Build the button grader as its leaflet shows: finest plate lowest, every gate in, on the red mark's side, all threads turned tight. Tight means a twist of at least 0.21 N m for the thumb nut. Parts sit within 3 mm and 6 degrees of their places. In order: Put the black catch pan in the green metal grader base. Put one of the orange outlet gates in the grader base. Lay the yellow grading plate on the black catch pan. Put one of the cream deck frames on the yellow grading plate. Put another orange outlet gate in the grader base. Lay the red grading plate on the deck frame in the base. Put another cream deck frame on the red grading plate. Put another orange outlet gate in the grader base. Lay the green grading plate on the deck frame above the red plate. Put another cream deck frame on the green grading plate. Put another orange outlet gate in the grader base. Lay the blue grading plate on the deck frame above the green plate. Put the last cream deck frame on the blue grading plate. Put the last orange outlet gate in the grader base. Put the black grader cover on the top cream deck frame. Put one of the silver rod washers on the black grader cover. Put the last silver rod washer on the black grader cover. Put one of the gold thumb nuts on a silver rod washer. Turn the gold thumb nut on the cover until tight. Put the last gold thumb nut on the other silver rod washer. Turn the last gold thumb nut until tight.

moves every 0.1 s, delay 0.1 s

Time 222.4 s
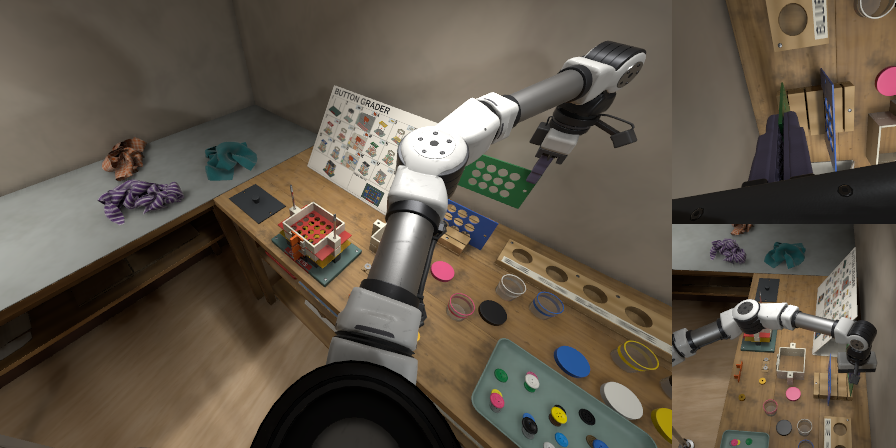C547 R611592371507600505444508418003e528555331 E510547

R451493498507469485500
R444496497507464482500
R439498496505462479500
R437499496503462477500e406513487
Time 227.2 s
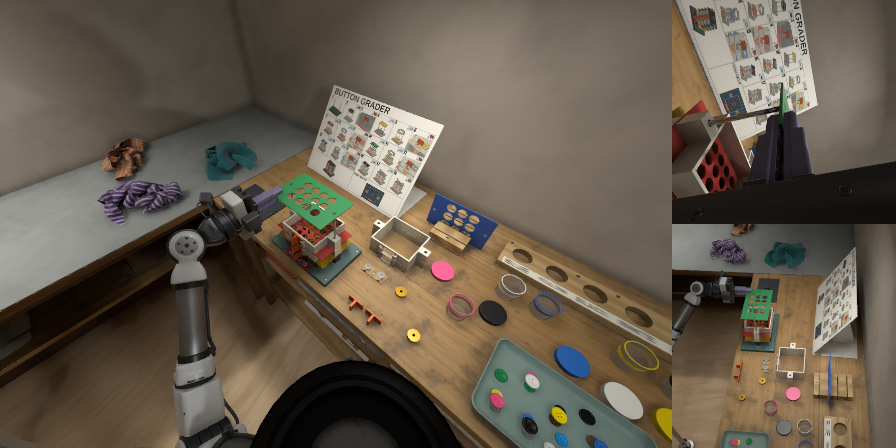C547 R466603371567499574499400499003e446649252 E510547

hold
hold
hold
R500507500
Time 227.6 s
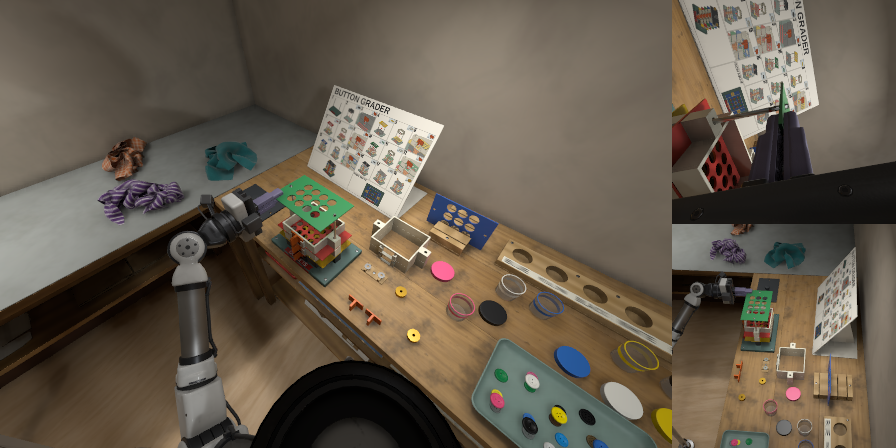C547 R466603370567499574499400499003e447650252 E510547

R500517501
R499532501
R499541500
R500537500500500501500
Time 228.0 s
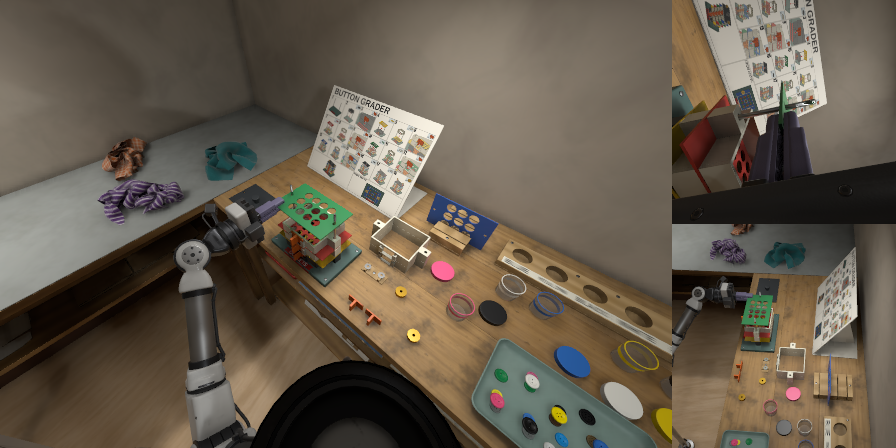C547 R466615371567498574499400499003e453655251 E510547

R500526500500500501500
R500514500
hold
hold
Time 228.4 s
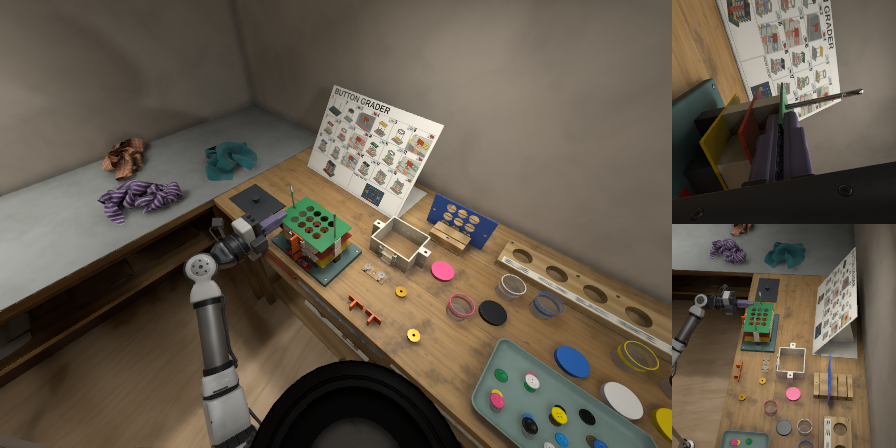C547 R466622371567499574499400499003e457657250 E510547

R500500500500500500512
hold
hold
hold
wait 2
